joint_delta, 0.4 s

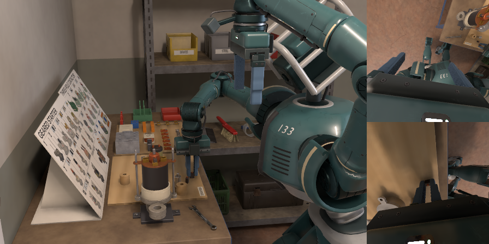R joints 110 73 -110 138 -87 85 -30, 305 -261 30, 0 0 -100, -100 -5 0, 13. L joints 170 37 -117 93 -27 114 -125, 263 188 417, 0 0 -100, 0 -100 0, 110. Torso joints 256. Base. Camera 502 987 625, -13 -94 -32, -99 14 -1

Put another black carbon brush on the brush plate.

R501500501500501501500514 B500500500
